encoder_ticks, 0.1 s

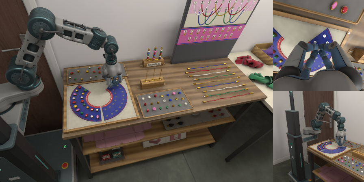R joints 78 11 28 95 0 57 33, 95 -579 62, 0 -1 -100, -55 -84 1, 10, tips 0 -14 157, 14 0 158, 0 14 158, -15 0 158. Torso joints 540. Base. Camera -612 -480 787, 63 -23 -74, -26 -96 7
2938,2178,2364,3126,2051,2697,2426,10,0,-14,157,14,0,158,0,14,158,-15,0,158,540,0,0,2048

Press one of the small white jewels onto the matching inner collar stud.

2960,2225,2317,3200,2051,2670,2454,6,0,-13,156,10,0,156,0,13,156,-11,0,157,540,0,0,2048
